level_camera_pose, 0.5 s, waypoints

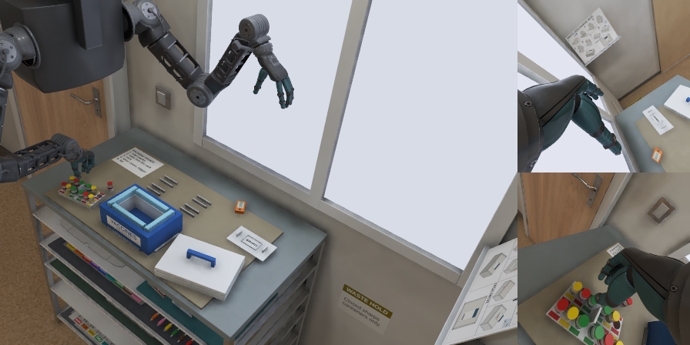R -548 1180 1459, -4 100 1, 30 0 95, 27, tips 15 26 124, 24 68 125, 6 68 126, -10 40 63. L 115 745 1380, 0 100 0, -77 0 63, 96, tips 15 12 123, 21 -106 124, 4 -106 125, -13 -107 122. Base. Camera 1270, 6 60 79, 99 -11 0
R363795615496600501530500595027t500500500i500500500m500500500r500500500 L529686595500600500423500563096t500500500i500500500m500500500r500500500 B500500500

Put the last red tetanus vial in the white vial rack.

R389796613500600501572499569028t500499500i500501500r500499502
